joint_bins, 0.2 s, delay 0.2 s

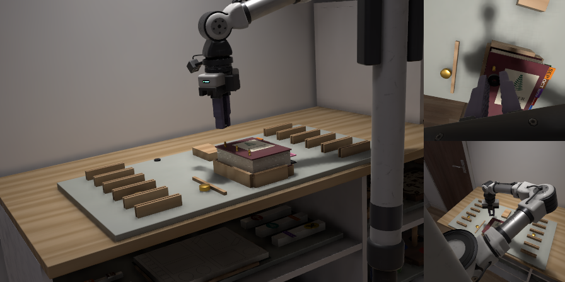R joints 10 106 -103 110 102 -73 48, 588 318 140, -1 0 -100, 74 -67 0, 16. Torso joints 690. Base. Camera -604 544 418, 95 -16 -26, -18 -98 -8

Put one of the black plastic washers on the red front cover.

127 124 124 128 123 130 130 1 128 128 128 128
